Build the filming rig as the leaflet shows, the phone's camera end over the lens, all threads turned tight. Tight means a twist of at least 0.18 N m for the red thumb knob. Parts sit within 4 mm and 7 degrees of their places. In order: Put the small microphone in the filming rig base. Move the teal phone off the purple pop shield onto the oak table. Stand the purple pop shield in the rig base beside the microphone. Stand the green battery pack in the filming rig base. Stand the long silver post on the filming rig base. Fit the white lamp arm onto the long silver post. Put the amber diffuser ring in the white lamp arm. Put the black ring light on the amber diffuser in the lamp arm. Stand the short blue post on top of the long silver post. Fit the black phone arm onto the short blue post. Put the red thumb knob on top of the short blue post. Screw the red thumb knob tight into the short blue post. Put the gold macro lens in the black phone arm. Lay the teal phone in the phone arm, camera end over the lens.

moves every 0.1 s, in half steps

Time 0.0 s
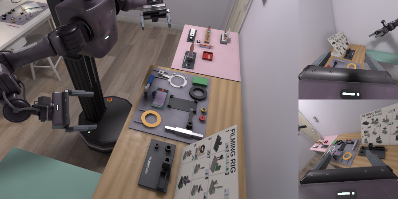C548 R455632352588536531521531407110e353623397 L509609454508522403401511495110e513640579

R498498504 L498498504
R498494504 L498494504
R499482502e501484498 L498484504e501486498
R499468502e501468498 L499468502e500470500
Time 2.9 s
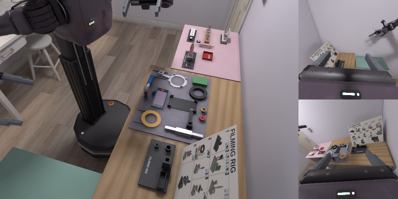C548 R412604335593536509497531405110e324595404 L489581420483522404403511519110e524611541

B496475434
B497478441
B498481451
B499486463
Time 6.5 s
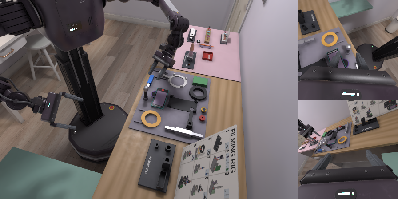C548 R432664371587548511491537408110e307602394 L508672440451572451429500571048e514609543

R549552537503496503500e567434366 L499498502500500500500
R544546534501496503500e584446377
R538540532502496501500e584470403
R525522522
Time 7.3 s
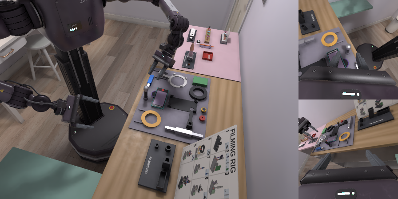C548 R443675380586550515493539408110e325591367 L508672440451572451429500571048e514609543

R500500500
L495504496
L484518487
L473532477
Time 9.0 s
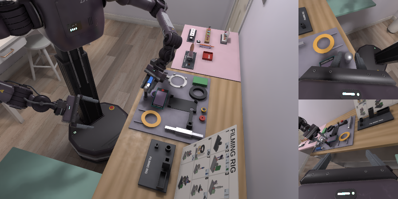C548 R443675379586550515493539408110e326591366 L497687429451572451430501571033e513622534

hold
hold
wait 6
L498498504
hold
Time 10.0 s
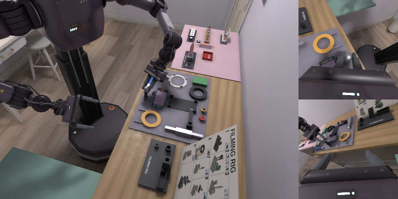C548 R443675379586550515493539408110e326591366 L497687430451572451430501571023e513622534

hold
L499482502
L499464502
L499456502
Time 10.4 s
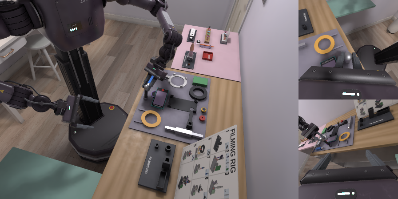C548 R443675379586550515493539408110e326591366 L497683430451572451430501571023e514621535

L499456502
L500454500
L501452494500498500500
L513454464500486500500
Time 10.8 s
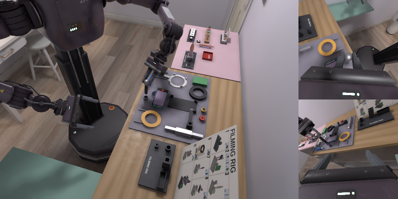C548 R443675379586550515493539408110e326591366 L498673429451572451429501571023e515617536

L526458431503474499500
L535478400505462498500
L541496381506454496500
L544504375503452497500
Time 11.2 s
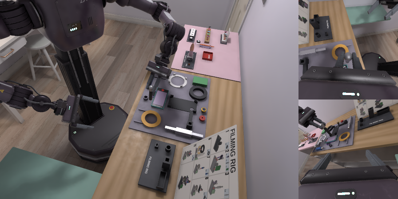C548 R443675379586550515493539408110e326591366 L505668408466574442413499550023e517624521

L545504378502452496500
L546504380501452498500
L546504380498452499500
L545504378496452498500
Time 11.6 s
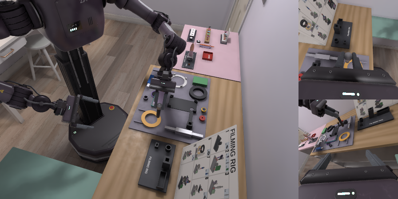C548 R443675379586550515493539408110e325591367 L515669381489575435401500516023e517630500

L546506380495452498500e475514397
L547510383494452499500e468510399
L542516394494456499500
L529530430495470498500
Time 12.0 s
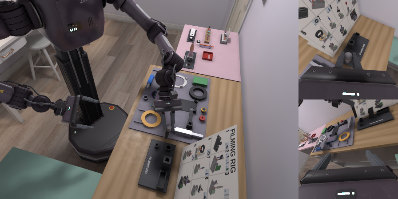C548 R443676379586550515493539408110e325591367 L525672355512573432402499482023e511631478

L514542469497484497500
L507530494
hold
hold
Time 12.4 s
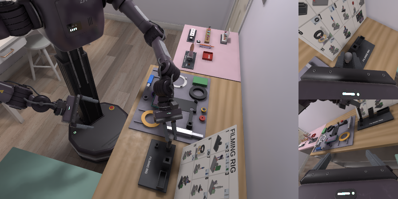C548 R443675379586550515493539408110e325591367 L527677350518572433403500475023e508632475

L500500504
hold
hold
hold
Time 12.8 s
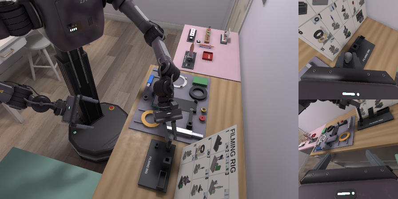C548 R443676379586550515493539408110e325591367 L526678350518572433403501475023e508632475

L500500504496500500500
L499502506494500499500
L499504506495500498500
L498504504
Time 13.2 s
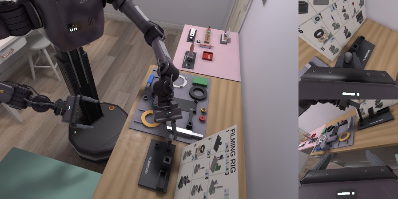C548 R443675379586550515493539408110e325591367 L527678351518569430403500475023e508633477

L499504502
L499504502
L499504502
L500504504
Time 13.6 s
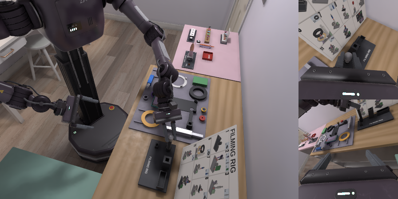C548 R443676379586550515493539408110e325591367 L527680350518569430403501475023e508633477

L500506504
L500512504
L501516503
L501500503500500500500
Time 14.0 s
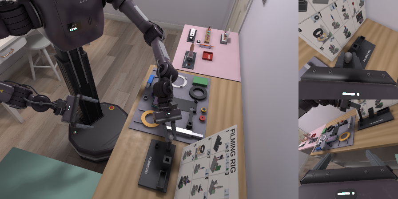C548 R443675380586549515493539408110e326591366 L527680350518568429403500475023e508633477

hold
L501500503502500501500
hold
hold
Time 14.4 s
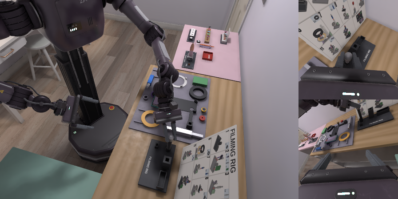C548 R443676379586550515493539408110e325591366 L527680350518569430403500475023e508633477

hold
L498500504
L498498504503500499500
L498496504
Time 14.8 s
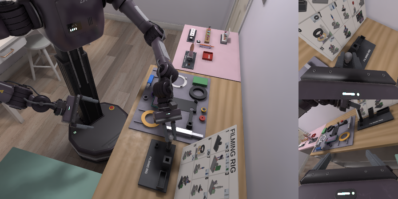C548 R443675379586550515493539408110e325591366 L526680351518569430403501475023e508633477

L498496504497500501500
L498496504493500501500
L500498504494500499500
L501500503
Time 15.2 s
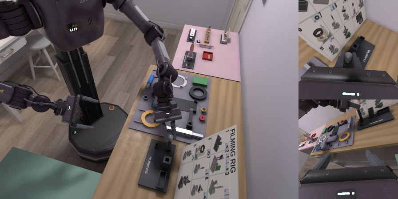C548 R443675379586550515493539408110e325591367 L526680351518567428403500475023e508634478

L499502502
L499506502
L499510502
L501498503
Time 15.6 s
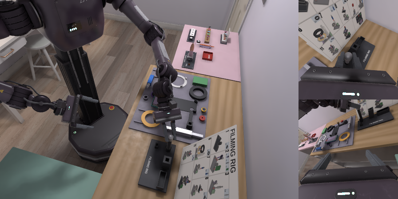C548 R443675379586549515493539408110e326591366 L526680351518567428403500475023e508634478

hold
hold
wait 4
L499502502
L499504502
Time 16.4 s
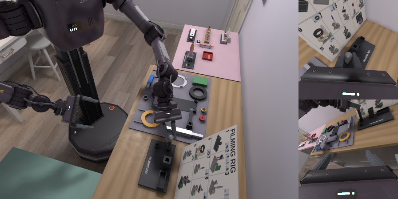C548 R443675379586550515493539408110e325591367 L527680351518567428403500475023e508634478

L499506502
hold
L501508503
L499508502
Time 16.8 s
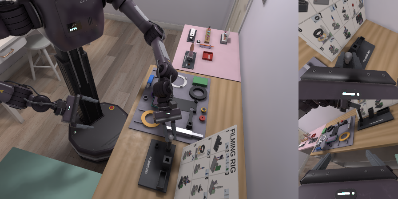C548 R443675379586549515493539408110e326591366 L527680351518567428403500475023e508634478

hold
L501508503
L498508504
hold
L498508505
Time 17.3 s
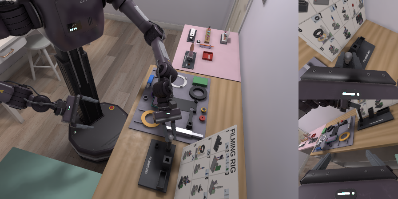C548 R443675379586550515493539408110e326591366 L527680350519567428403500475023e508634478

hold
L499508508
hold
L501508507
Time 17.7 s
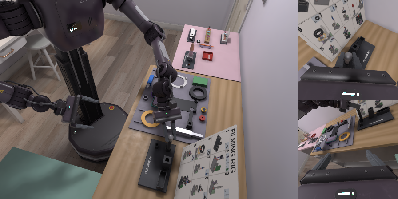C548 R443675379586550515493539408110e325591366 L526680351518566427403500475023e508634479

L502508505
L503508503
L503508503
L504510502
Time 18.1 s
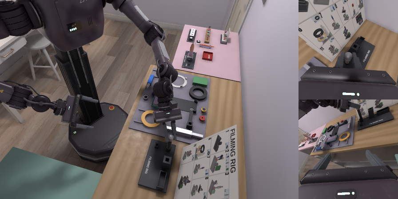C548 R443675379586549515493539408110e325591366 L527680351518567428403499475023e508634478

L502508501
L502508501
L502508501
hold
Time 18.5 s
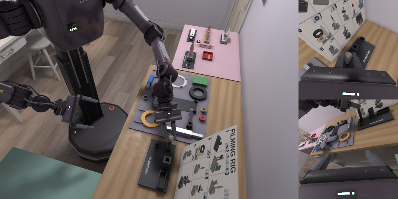C548 R443675379586550515493539408110e326591366 L527680350518567428403500475023e508634478

L498508504
hold
L497508507
L495508507
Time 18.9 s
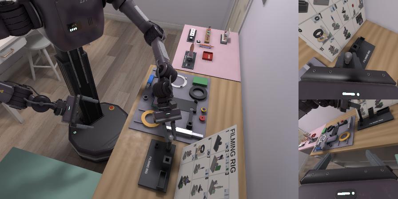C548 R443676379586550515493539408110e326591366 L526680350519566427403500475023e508634478

L494508508
L496508509
L498510510
hold
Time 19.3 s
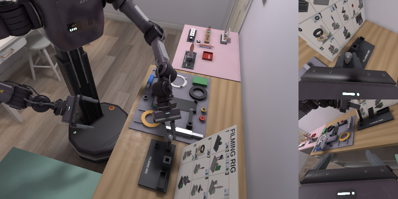C548 R443675379586550515493539408110e325591366 L526680351519566427403500475023e508634479

L500508509
L500510509
L504510506
L506510507
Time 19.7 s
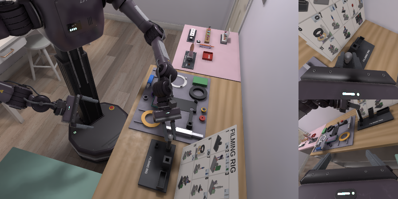C548 R443675379586549515493539408110e325591366 L526680351518566427403499476023e509634479

L507510505
L508510506
L509510504
hold
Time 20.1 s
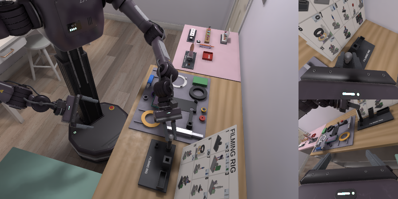C548 R443675379586549515493539408110e326591366 L527680351517567427403499476023e509634479

L503508503
hold
L502508505501502498500
hold
hold
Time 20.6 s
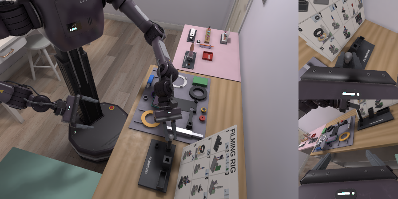C548 R443675379586550515493539408110e326591366 L527680351517566427403499477023e509634479

L501508503503500499500
hold
hold
L500510504502502501500
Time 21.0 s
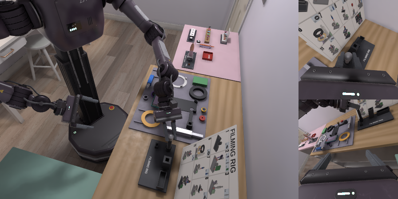C548 R443675379586549515493539408110e326591366 L527680351517567427403500477023e509634479

L500508504
L501508503
L503508499
L503508497
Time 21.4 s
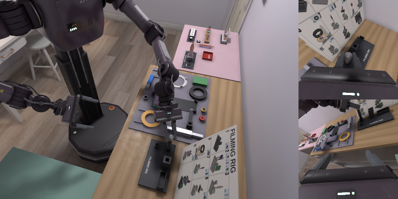C548 R443675379586549515493539408110e326591366 L527680351516567427402499478023e509633478

L503508497
L502508496
hold
L500508504
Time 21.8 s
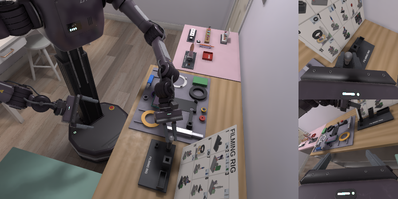C548 R443675379586550515493539408110e326591366 L527680350516567427402499478023e509633477

L498508505
hold
L496508505
L494508504
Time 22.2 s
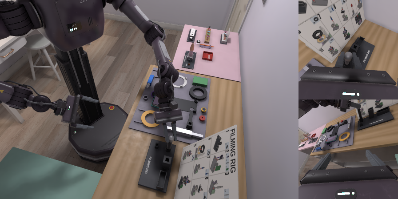C548 R443675379586550515493539408110e326591366 L527680350517567427403500477023e509633478

L491510505
L491510507
L492508508
hold
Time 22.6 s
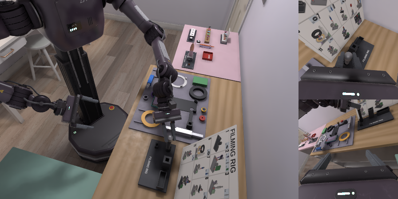C548 R443675379586550515493539408110e325591366 L526680350517566427403500478023e509634478

L495510507
L497510507
hold
L499508508
L498510510
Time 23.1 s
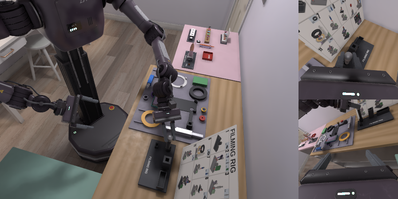C548 R443675379586550515493539408110e325591366 L526680350517566427403500478023e509634479

L498510510
L498510510
L500510511
L502510512
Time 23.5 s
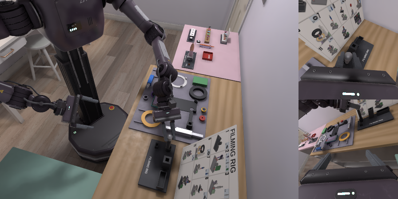C548 R443675379586550515493539408110e325591366 L525680351516566427402499478023e509634479

L502510510
L506510507
L508510508
hold
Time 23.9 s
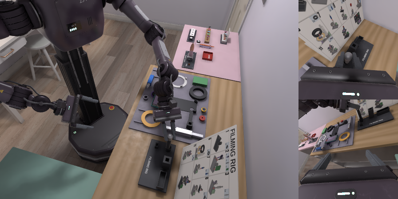C548 R443675379586549515493539408110e325591366 L526680351515566427402498478023e509634479

L509510508
L510510507
L509508504
L503500503
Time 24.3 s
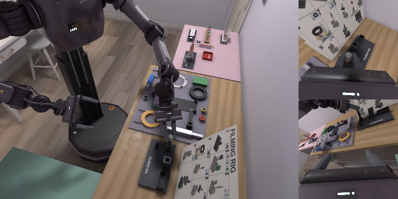C548 R443676379586550515493539408110e325591366 L527681352515567428402498478023e509634479

L500498504
L500502504498500499500
L500508504499500502500
L500510504499500502500
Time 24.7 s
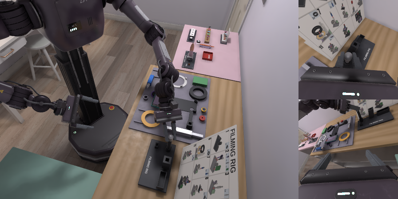C548 R443675379586550515493539408110e325591367 L527682352515567427402498478023e509634480

L498510504
L499510502
L499510502500500500500
L498510504499500502500
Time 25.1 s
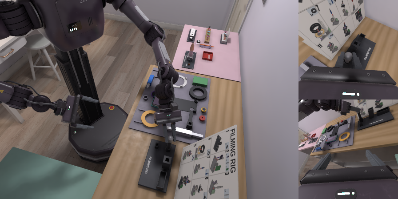C548 R443675379586549515493539408110e325591367 L527684352515567427402498478023e508634479

L498510504
L498512504
L498514504
hold
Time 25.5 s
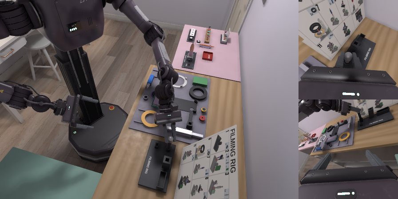C548 R443675379586550515493539408110e326591366 L527685352515566427402497478023e508635479

L498510505
L498510505503500499500
L498512505
hold
